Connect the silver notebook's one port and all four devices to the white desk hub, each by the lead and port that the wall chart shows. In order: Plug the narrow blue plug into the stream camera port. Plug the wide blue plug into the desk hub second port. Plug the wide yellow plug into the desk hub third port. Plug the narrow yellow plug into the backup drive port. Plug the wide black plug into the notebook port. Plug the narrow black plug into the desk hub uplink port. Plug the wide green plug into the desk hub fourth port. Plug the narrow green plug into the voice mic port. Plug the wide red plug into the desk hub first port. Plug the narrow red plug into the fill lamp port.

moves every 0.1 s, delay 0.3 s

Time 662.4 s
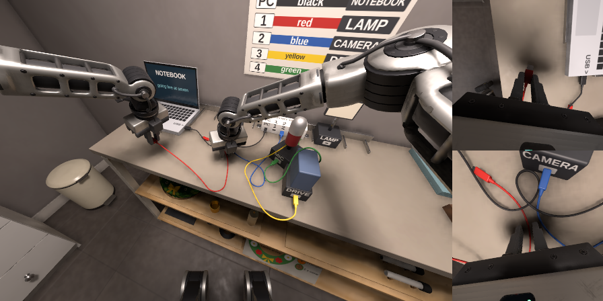C546 R502602346493597523596500527021e564516306 L439586349478596516559500581015e404508292 E500546

hold
hold
hold
R500499491500503500500 L498493501
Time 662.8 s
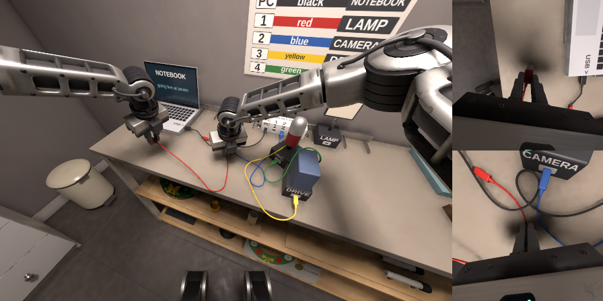C546 R502602346493597523596500527003e564516306 L439586349478596516559500581015e404508292 E500546

R499499482500506500500 L495487502500501500500
R499498478500507500500 L494484503500502500500
R499498478500507500500 L495485503500502500500
R499499477500507500500 L495485503500502500500
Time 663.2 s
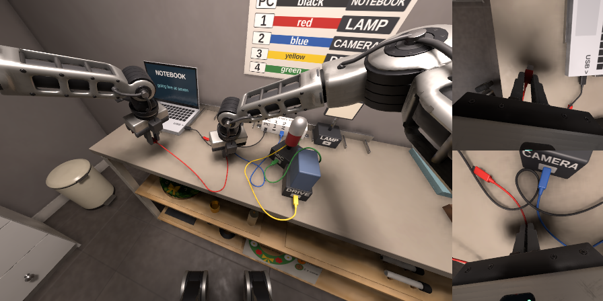C546 R502602345494597523597500526003e564515306 L439586349478596516559500581015e404508291 E500546

R497500476500506500500 L495485503500502500500
R495500475499505499500 L494485503500502500500
R495500475499505499500 L495486502
R494500475500505500500e490491498 L496487502500501500500
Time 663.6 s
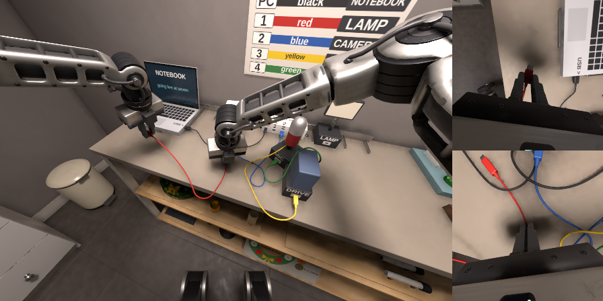C546 R502601335496597524599500515003e564511305 L437579350478596517562500579015e402506289 E500546

R493501475500505500500e490494499 L496488502500501500500
R493501476500505500500e490498500 L497492501500501500500
R494501479500504500500e490496499 L498495501
R496501483500503500500e492497499
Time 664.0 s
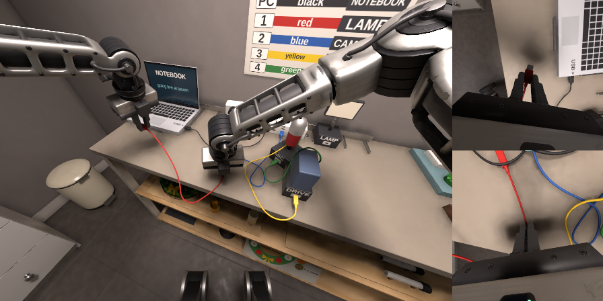C546 R499601325498597524600500508003e560508305 L434573351479596517563500577015e401504288 E500546

R497500488499502500500
R498500493
R498500495500501500500
R499500497 L500500500
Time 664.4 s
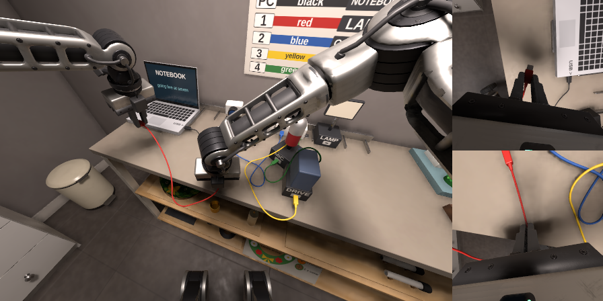C546 R497601316500597525600500501003e556507304 L433570352479596517564500577015e401503287 E500546

L500500500500501500500
hold
hold
R500500500500500500523
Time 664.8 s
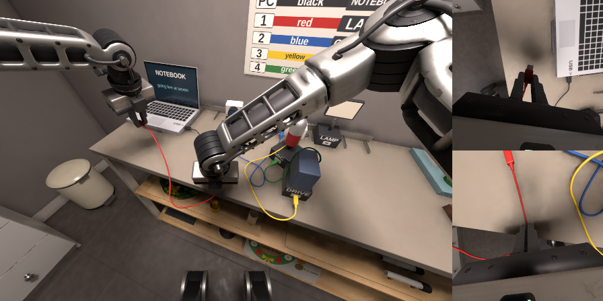C546 R496601313500597524600500500003e555507304 L433570352479596517564500577015e401503287 E500546

hold
hold
hold
hold
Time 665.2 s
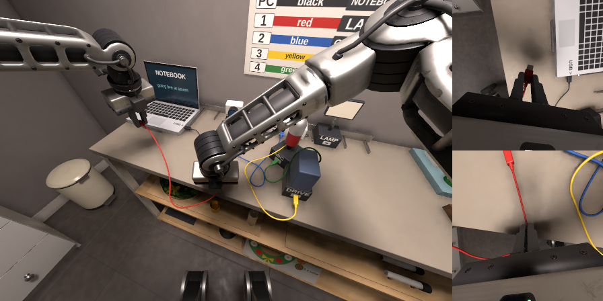C546 R496601313500597524600500500010e555507304 L433570352479596518565500576015e400503287 E500546

R500492503
R500482508501500500500
R499478517506500500500
R499479526511499500500
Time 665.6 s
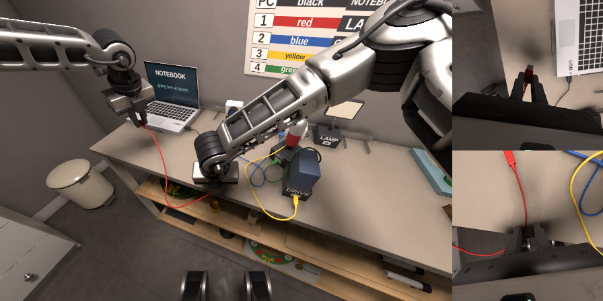C546 R496601313500597524600500500026e555507304 L433570352479596518565500576015e400503287 E500546

R498483532515499500500
R499486535517499500500
R499490530515499500500e493492497
R499492523512500500500
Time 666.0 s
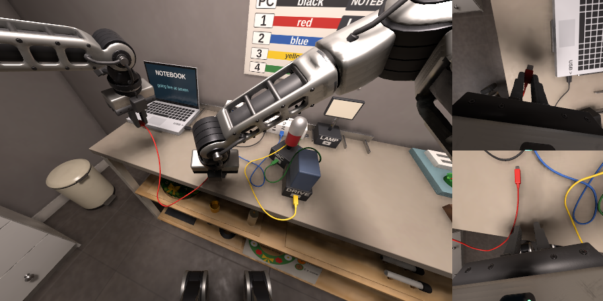C546 R496593320500595532600500500026e557502303 L433570352479596518565500576015e400503287 E500546

R499495515508500500500
R499497511505500501500
R500498507504500501500
R500499505503500500500
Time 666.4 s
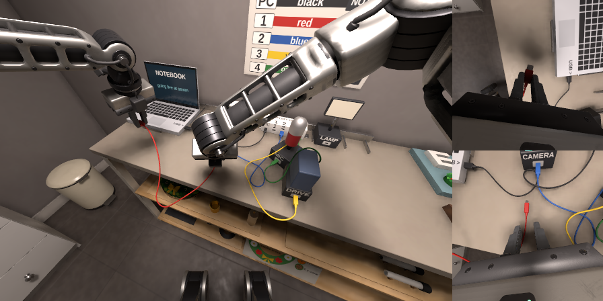C546 R495588333500586552600500501026e554499302 L433570352479596518565500576015e400503287 E500546

hold
hold
hold
R500507505500506500500
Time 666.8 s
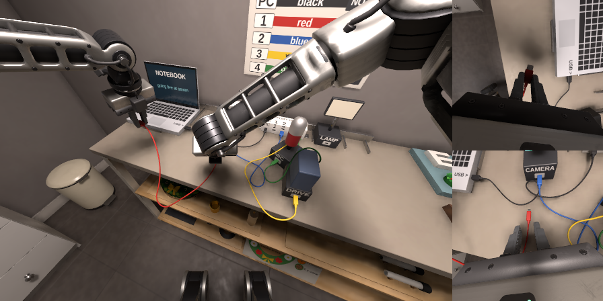C546 R495587336499582557600500501026e554499302 L433570352479596518565500576015e400503287 E500546

R500514511500512500500
R500519514500514500500
R500520515500514500500
R501518513500510500500
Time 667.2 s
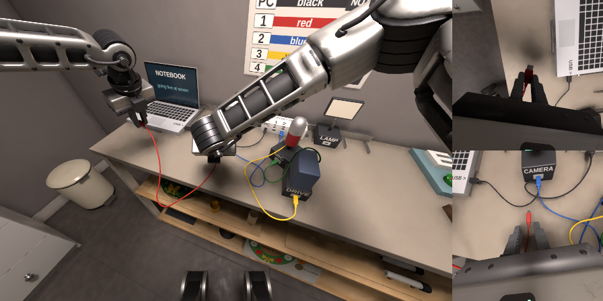C546 R495589338503582557600500495026e552501302 L433570352479596518565500576015e400503287 E500546

R501515510
R501511507500501500500
R501508504
R500506503e503509502
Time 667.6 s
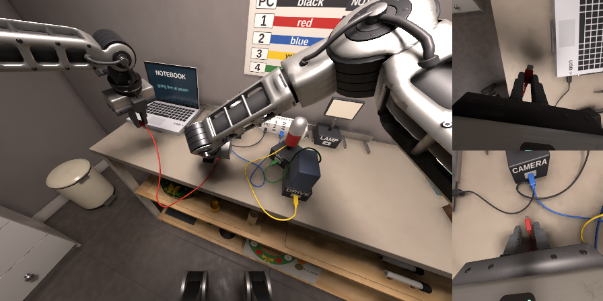C546 R495597344512582556598500478026e546509304 L433570352479596518565500576015e401503287 E500546

R500504502e506511503
hold
hold
R500500500
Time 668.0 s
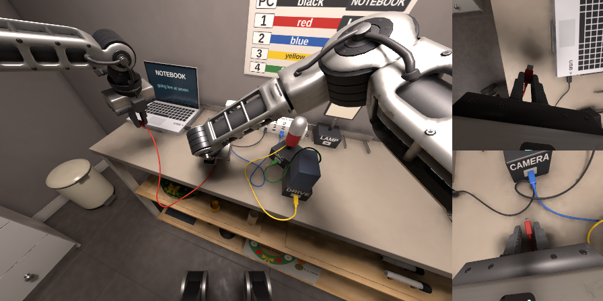C546 R496601346513582556598500478026e546513305 L433570352479596518565500576015e400503287 E500546

hold
R500500500500500500474
R500500498
R500500496500501500500
hold
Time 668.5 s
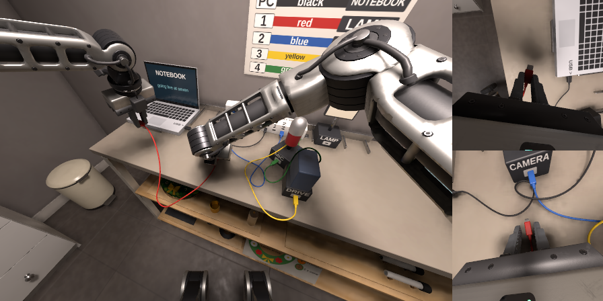C546 R496601346513582556598500478026e547515305 L433570352479596518565500576015e400503287 E500546

R500500499
hold
hold
R500486498 L504489499500504500500
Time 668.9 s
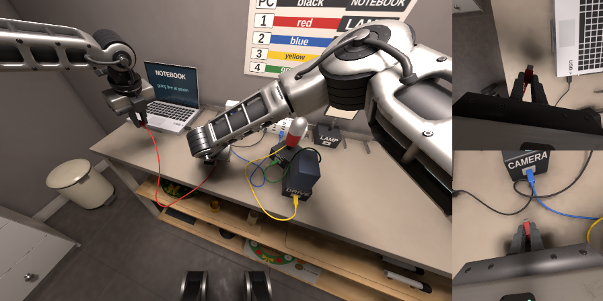C546 R496601345513582556597500477012e547515305 L433570352479596518565500576015e400503287 E500546

R501471496 L508477498500508500500
R505458496500498500500 L511469497500511500500
R510451497500497500500 L512468497500512500500
R519445501500495500500e532462488 L512468497500513500500e503486494
R526443505500493500500 L512467498500513500500
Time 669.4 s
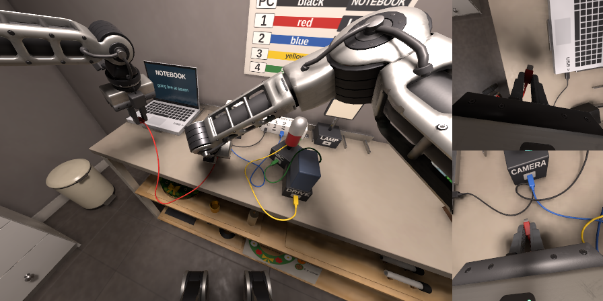C546 R496595344513582556597500477012e549511305 L435566351480596519569500572015e400502286 E500546

R531443507500491500500 L512467497500513500500
R533444507500491500500 L512467498500512500500
R533444507500491499500 L511467498500512500500
R533443508500491499500e542483474 L512467497500513500500
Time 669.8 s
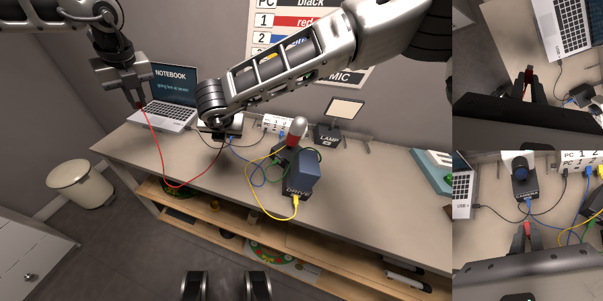C546 R503572344508582557599500485012e562495300 L440551350484596522582500558015e401496284 E500546

R533443508500491500500e539487474 L512467497500513500500
R533444508500491500500e535492475 L512467498500512500500
R532446507500491500500 L512467498500512500500
R529449507500491500500 L511468498500512500500
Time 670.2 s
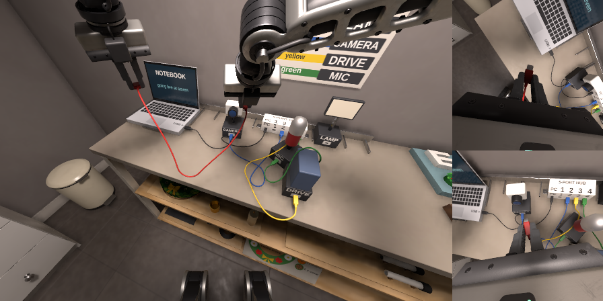C546 R518547347501582558600500499012e583486290 L445537349489596525591500541015e403491282 E500546

R524459506500493499500 L510471497500511500500
R516472504500495499500 L508477498500509500500
R508486502 L505487499500506500500
L501496500
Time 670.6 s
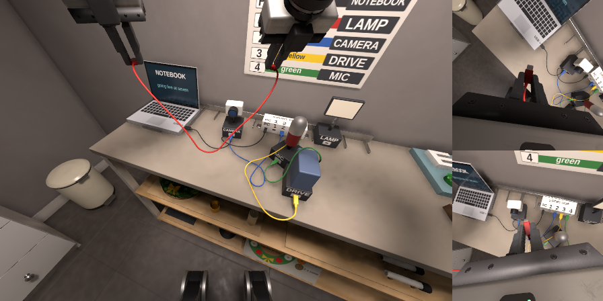C546 R531523350492582557599501513012e596484280 L450523348494596527597500524015e406487282 E500546

hold
hold
hold
B500500499
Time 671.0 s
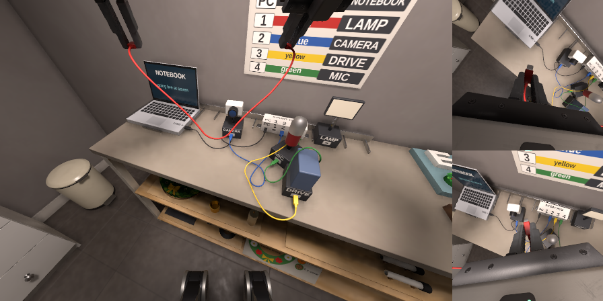C546 R536516351490582557599500517012e598484278 L453516347496596527599500514015e408485282 E500546

B500500493
B500500481
R501500500 L501500500 B500500465
R502500500 L502500500 B500500452
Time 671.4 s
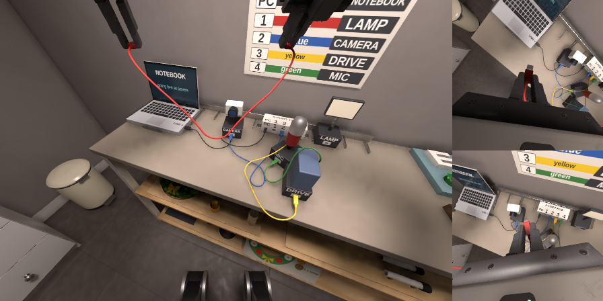C546 R536516351490582557599500517012e598484278 L453516347496596527599500515015e408485282 E500546

B500500441
R501500500 L501500501 B500500433
B500500428
L501500500 B500500428
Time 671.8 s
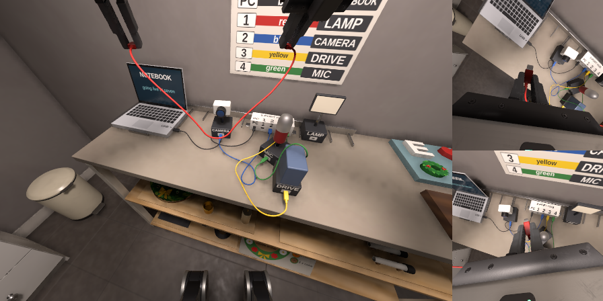C546 R536516351490582557599500517012e598484278 L453516348496596527599500515015e408485282 E500546

B500500431
B500500436
B500500445
B500500457
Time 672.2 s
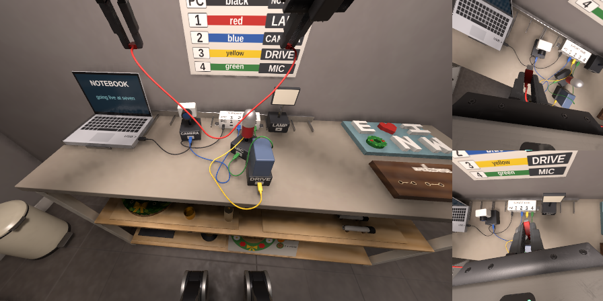C546 R536516351490582557599500517012e598484278 L453516348496596527599500515015e409485282 E500546

B500500471
R499500500 L498500500 B500500485
R498500500 L498500499
hold
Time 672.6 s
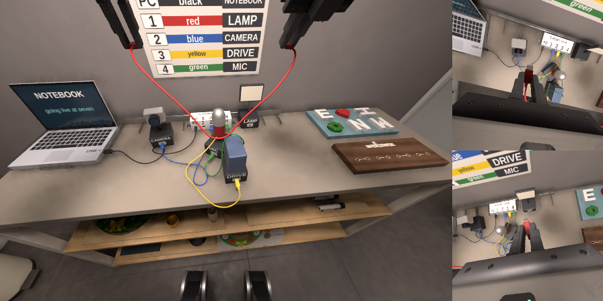C546 R536516351490582557599500517012e598484278 L453516348496596527599500515015e409485282 E500546

hold
hold
hold
R497501512 L505501512
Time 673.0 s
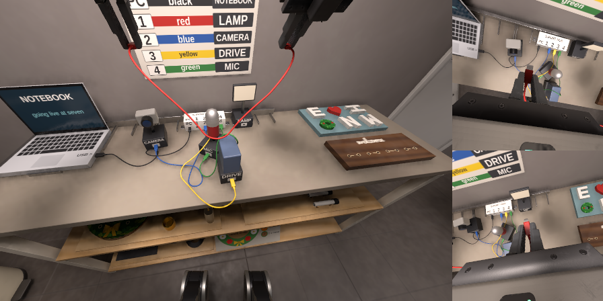C546 R536516351490582557599500517012e598484278 L453516347496596527599500515015e408485282 E500546

R494502525 L511502524
R492505537500501500500 L517505536
R490506542 L519507542
R489510543500501500500 L520513542
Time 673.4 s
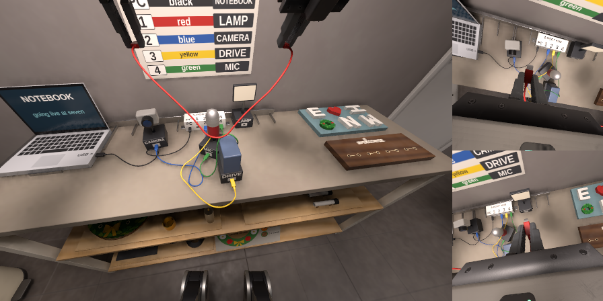C546 R535516355490582557599500517012e597485279 L454517351496596527599500515015e410485283 E500546

R489517540 L519522538
R491528530501501500500 L516533529
R493537518 L513542519
R496542506 L510546510501501500500
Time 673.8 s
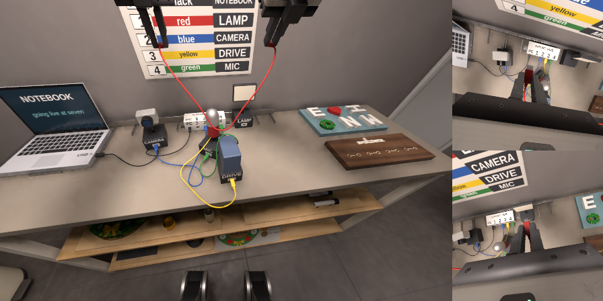C546 R531520372491582556599500516012e586487289 L462521368496596526599500515015e426488293 E500546

R497543499e506511504 L508548505
R498543495e506510503 L506549503
R498543494e505512504 L506549503
R498541494e504513504 L506548503
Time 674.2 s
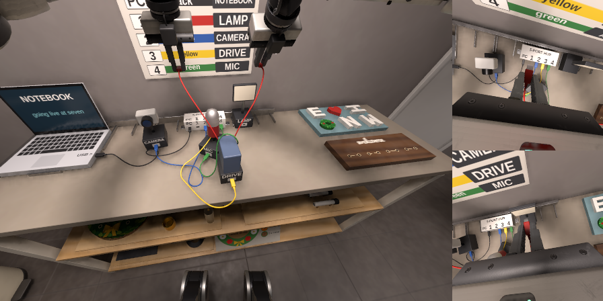C546 R528536378492582557599500515012e582494295 L468539375496596527599500514015e432496299 E500546

R498538495e503512504 L505547502
R498534495e502511504 L505546501
R498532495e501511504 L504545502
R499529494e501510503 L504544501
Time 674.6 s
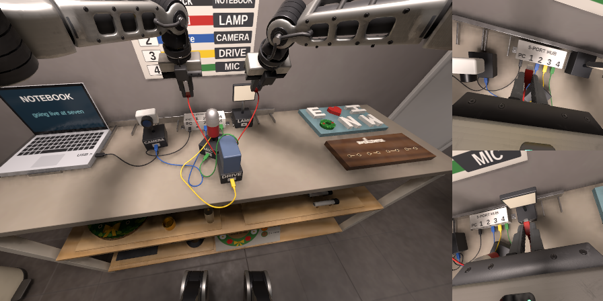C546 R527554376492582557599500515012e584499296 L470560376496596527599500514015e430505302 E500546

R498526494e500509503 L503542500
R498524495e500509503 L502535499
R498522496e499508503 L501527498
R499516497 L500519497
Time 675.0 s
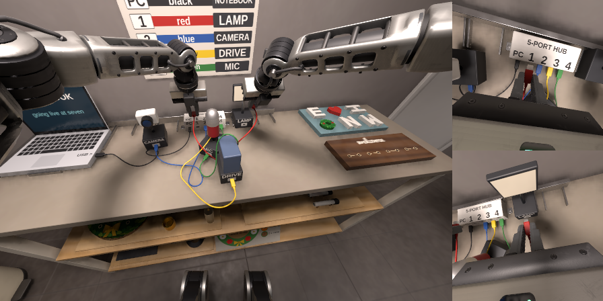C546 R527567374492582557599500515012e585503298 L472580376496596527599500514015e431513305 E500546

R499511498 L500513498
R499507498 L500508498
R500505499 L500505499
R500503500 L500502500
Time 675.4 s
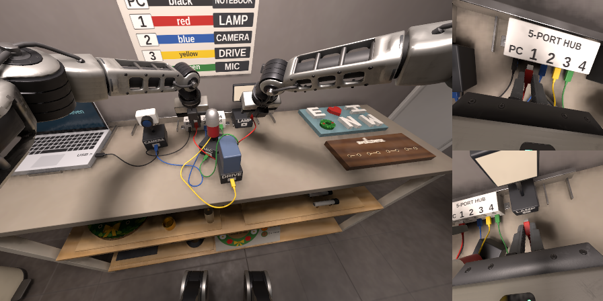C546 R526576373492582557599500515012e584507299 L472591376496596527599500514015e431519306 E500546

R500501500
hold
hold
hold
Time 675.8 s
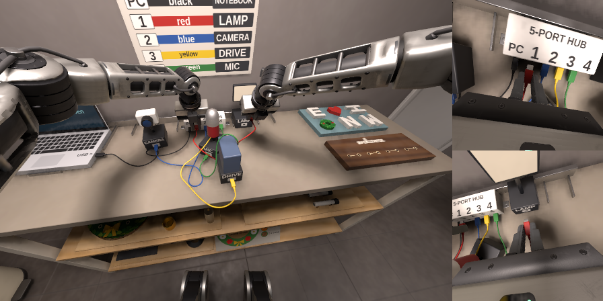C546 R526578372492582557599500515012e584508300 L472593375496596527599500514015e431521306 E500546

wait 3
L501506501
L501512501
L501512502
L500508502
L500505502
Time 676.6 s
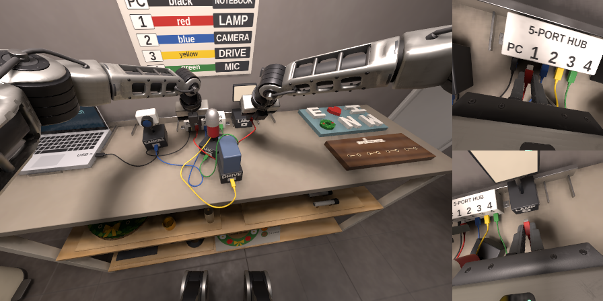C546 R526577372492582557599500515012e584508300 L473594376496596527599500514015e431521306 E500546

L500503503
hold
hold
hold
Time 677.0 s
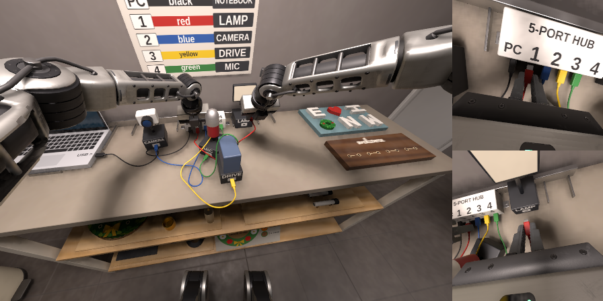C546 R526577372492582557599500515012e584508300 L473598377496596527599500514015e433524306 E500546

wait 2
L499500505
L498500509
L499500507
R499500501
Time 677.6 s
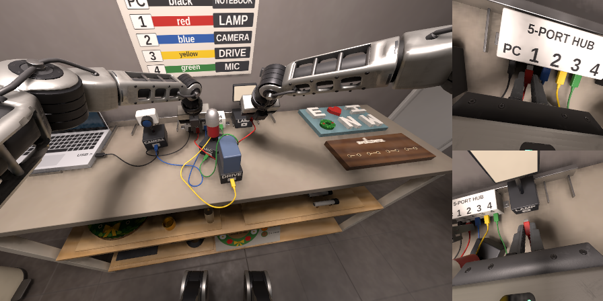C546 R526578372492582557599500515012e584508299 L473598377496596527599500514015e433524306 E500546

hold
hold
L498499508
L498499511
